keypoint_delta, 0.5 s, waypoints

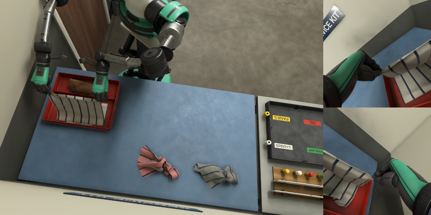R -512 1063 480, -4 95 -31, -12 -31 -94, 0, tips 14 47 124, 23 51 126, 4 47 125, -13 47 122, -28 49 109. L -256 1070 450, -5 95 -32, 11 32 94, 0, tips 13 -44 124, 20 -51 126, 3 -47 125, -13 -47 122, -27 -49 109. Base. Camera 2083, 6 93 36, 100 -7 0

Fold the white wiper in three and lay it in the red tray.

R498484489500500498500500498t503519492i497486494m501494497r500501500l500500500 L498486489500500498500500498t504480491i499514494m502505497r500500500l500500500 B500500500
